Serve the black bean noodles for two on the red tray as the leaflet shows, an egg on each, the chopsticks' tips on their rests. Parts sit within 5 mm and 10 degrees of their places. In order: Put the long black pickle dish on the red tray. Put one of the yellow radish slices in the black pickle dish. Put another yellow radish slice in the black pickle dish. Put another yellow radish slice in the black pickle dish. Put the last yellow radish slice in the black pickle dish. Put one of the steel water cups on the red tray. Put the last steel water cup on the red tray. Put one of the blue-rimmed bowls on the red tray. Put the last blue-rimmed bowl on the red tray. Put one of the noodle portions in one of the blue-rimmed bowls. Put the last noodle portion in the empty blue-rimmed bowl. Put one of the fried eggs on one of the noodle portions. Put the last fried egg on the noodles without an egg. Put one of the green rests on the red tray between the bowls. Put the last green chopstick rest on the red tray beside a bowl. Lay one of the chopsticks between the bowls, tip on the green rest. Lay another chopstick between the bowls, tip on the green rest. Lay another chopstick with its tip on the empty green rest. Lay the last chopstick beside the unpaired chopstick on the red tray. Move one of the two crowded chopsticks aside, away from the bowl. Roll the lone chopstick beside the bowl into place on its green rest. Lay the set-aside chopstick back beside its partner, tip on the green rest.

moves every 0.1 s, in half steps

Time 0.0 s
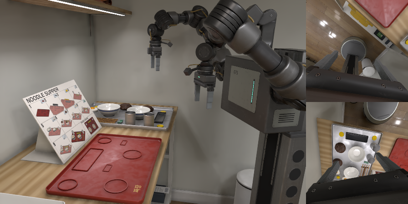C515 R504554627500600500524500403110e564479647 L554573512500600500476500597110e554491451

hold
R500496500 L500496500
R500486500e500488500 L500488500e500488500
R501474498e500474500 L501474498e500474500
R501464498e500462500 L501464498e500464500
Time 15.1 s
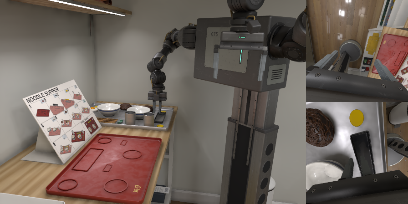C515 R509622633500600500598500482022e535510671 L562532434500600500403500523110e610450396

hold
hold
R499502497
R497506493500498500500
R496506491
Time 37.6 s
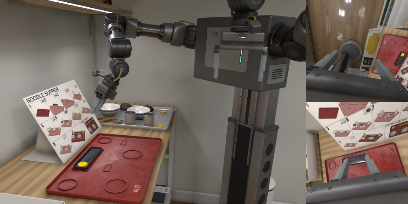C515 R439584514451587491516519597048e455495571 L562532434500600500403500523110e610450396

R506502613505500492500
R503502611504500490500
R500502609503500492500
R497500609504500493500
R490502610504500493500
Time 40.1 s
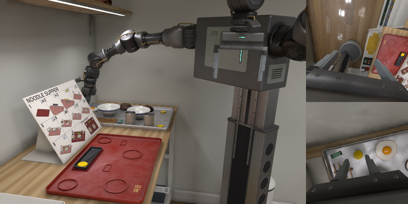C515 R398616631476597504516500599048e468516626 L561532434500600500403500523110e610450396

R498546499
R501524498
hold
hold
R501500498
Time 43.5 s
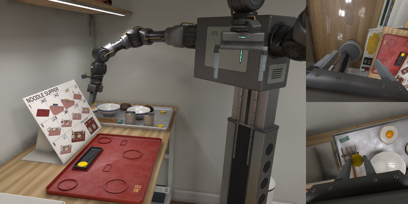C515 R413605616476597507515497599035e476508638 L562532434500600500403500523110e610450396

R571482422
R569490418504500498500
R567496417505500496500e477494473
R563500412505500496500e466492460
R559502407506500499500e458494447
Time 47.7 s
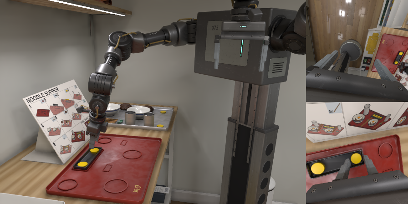C515 R438618509479594525514477596042e465516537 L562524434500600500403500523110e610443396

R502448501e499450502 L500450500e503454502
R500454500e499456502 L500456500e500456500
R500468500e504466498 L500468500e495462497
R499484502e505480496 L500482500e495476497
hold
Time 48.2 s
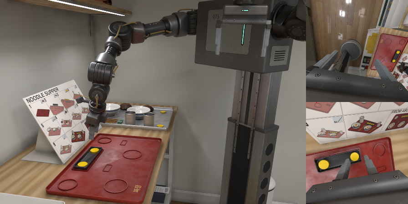C515 R438609509479594526515477596042e465506537 L562515434500600500403500523110e610433396

R500500500
hold
hold
R502498504500500500506
R506496509
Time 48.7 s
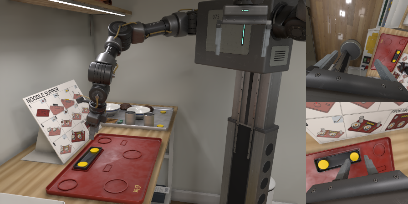C515 R439609509479594526514477596048e465506537 L562515434500600500403500523110e610433396

R517484532498500499500
R532472558497500498500
R543474582495500497500
R550480596496500495500
R553490600496500495500
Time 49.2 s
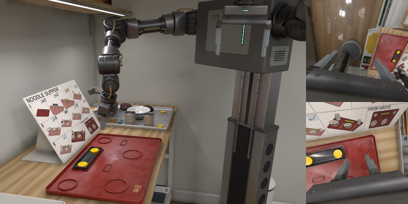C515 R449604528481596522514480597048e457500556 L562515434500600500403500523110e610433396

R554494598496500495500e483486598
R554498598496502495500
R554500598496502495500
R555500599496500495500 L500500500
R554500598496500495500
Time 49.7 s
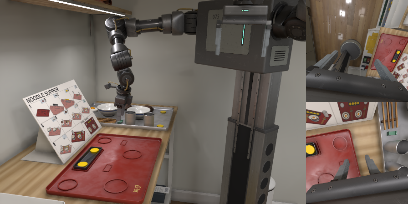C515 R463603554485597518514484598048e455499583 L562515434500600500403500523110e610433396

R555502599496500495500e512500600
R554502598496500495500e519502607
R553500595496502495500e533514620
R554500598496502495500
R553500600495500497500
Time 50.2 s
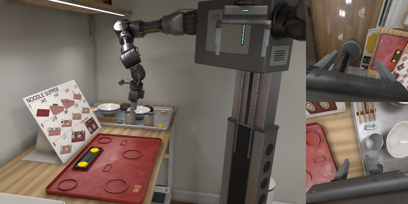C515 R477604580489598514514488598048e462501613 L562515434500600500403500523110e610433396

R553500600495500497500e572504636
R554500598496500495500
R554500598496500495500
R555500596493502496500
R555498596493502496500
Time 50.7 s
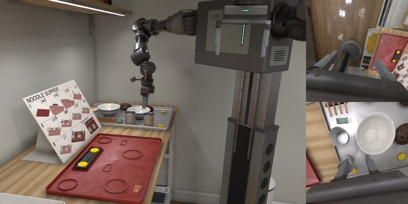C515 R492604607493599509514492599048e485497647 L561515434500600500403500523110e610433396

R552498597495500497500e626458597
R552500597495500497500
R554502594493502496500
R555502596495500497500
R554506598495500497500e614466537
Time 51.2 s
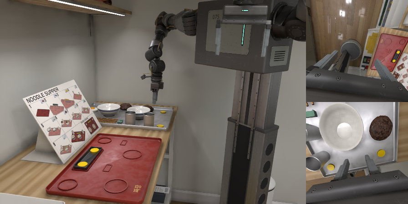C515 R506604633496600505514496599048e518486667 L562515434500600500403500523110e610433396

R551514594495500497500e600478526
R551526592495502497500e577490516
R548538588495502497500e557502510
R534542566497500498500e551524509
R520544543e585562509 Le500498500
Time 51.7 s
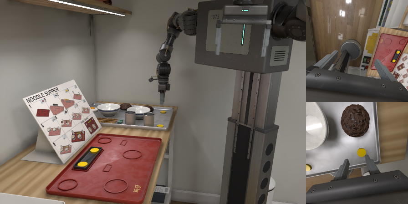C515 R517613654499600501515499599048e538485671 L562515434500600500403500523110e610433396

R515544529499500497500e608584505
R513544517e593590495
R507538507e561576489
R503524502500500500500e531544492
R500508500e508518495
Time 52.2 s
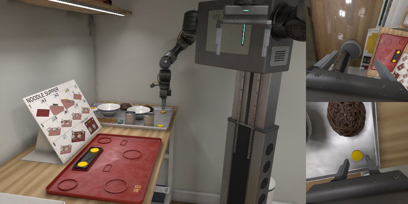C515 R520622658499600500515500599048e558505671 L562515434500600500403500523110e610433396

hold
hold
hold
hold
hold
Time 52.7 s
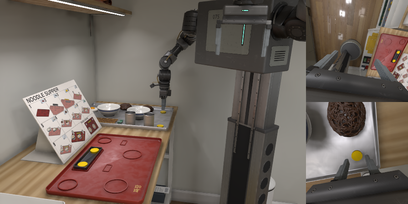C515 R519622658500600500515500599048e558505670 L562515434500600500403500523110e610433396

hold
hold
R499512502e508520495
R499524502e518540490
R500526500e517546487
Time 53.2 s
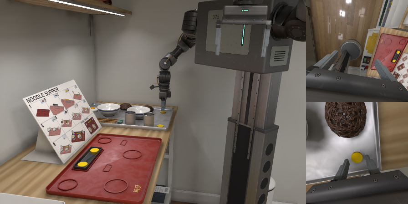C515 R519626658499600500515500599048e560509669 L562515434500600500403500523110e610433396

R498522499e515538488
R500514500e510524492
R500506500e505512496
R500502500
R500500500
hold
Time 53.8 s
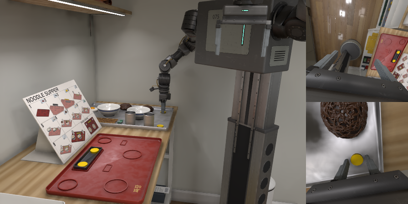C515 R519628658499600500515500599048e563515668 L562515434500600500403500523110e610433396

R500500500500500500485
hold
hold
hold
hold
hold
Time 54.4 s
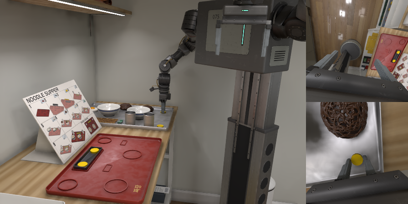C515 R519628658499600500515500599035e563515668 L562515434500600500403500523110e610433396

hold
hold
hold
R498502499
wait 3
R500484500
R499464497
R495440490e504458509
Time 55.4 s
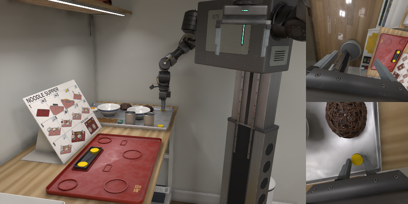C515 R519623657499600500515500599035e563512669 L562515434500600500403500523110e610433396

R489424476e498450511
R478422453498500499500e479456510
R465430428
R456448413498500499500
R451466405497500501500
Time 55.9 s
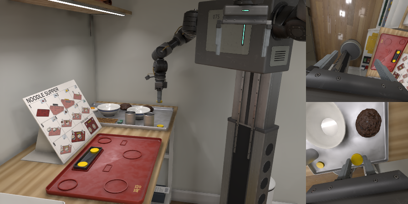C515 R511605641499600499515501599035e554502671 L562515434500600500403500523110e610433396

R449480401e400510498
R450488397496500500500e384518488
R448494396e369518478
R448498396e342494466
R448498398497500501500e315454444
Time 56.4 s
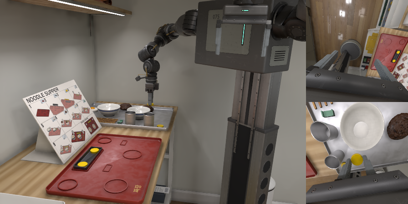C515 R497603613499600497515503599035e521504667 L562515434500600500403500523110e610433396

R448498398e304440413
R452500396497500498500e330458399
R452500393496500500500e367484396
R451498395e396504403
R454500397497500501500e419520411
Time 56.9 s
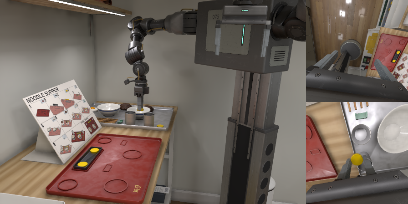C515 R483603586499600495515505599035e479495641 L562515434500600500403500523110e610433396

R451500398496498500500e438526415
R450500397
R448498398497500501500
R448498398
R451498398497500501500
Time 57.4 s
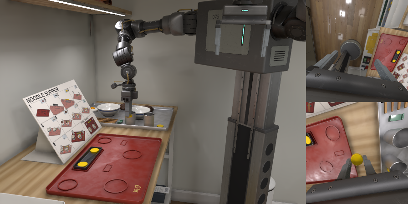C515 R470603558499600493515507599035e463500617 L561515434500600500403500523110e610433396

R451498398e463498405
R451498398497500501500
R450500397497500501500
R448500398497500501500
R448500398496500502500
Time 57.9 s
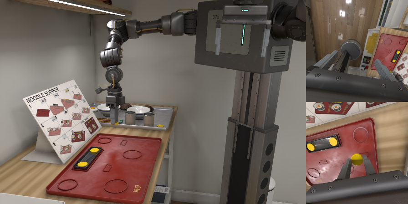C515 R456603530499600490515510598035e456501591 L562515434500600500403500523110e610433396

R450500400
R453502399497500501500e497502401
R453506399497500501500
R450514400
R452528403497500501500
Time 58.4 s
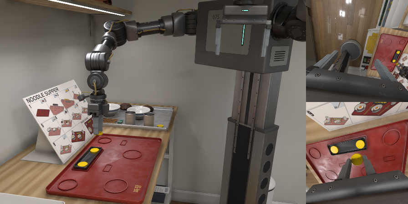C515 R443606503499599488515512598035e456503565 L562515434500600500403500523110e610433396

R455542410
R463558427
R476566449498500503500
R487560473
R494544491
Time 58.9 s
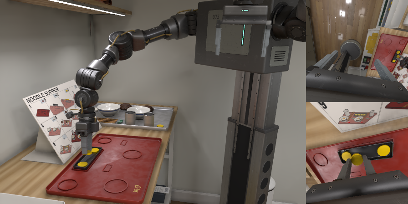C515 R436620488499599487515513598035e465516541 L562515434500600500403500523110e610433396

R497526501
hold
hold
hold
R500510500
